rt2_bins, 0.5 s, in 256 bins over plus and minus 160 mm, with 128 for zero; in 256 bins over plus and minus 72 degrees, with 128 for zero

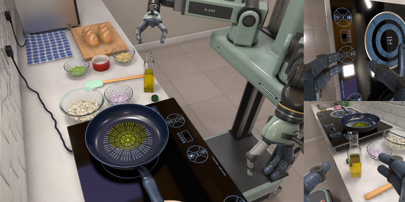R 494 -250 202, 41 81 -42, 89 -45 0, 80, tips 0 -49 145, 12 48 147, -12 48 147. L 507 489 235, 34 24 -91, 94 -14 32, 46, tips 0 32 145, 12 -32 147, -12 -31 147. Camera 896 707 791, -29 -67 -68, -92 38 1

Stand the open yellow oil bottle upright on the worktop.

1 128 128 128 128 128 128 92 128 128 128 128 128 128 128 128 128 128 128 128 128 128 128 161 128 128 128 128 128 128 128 128 128
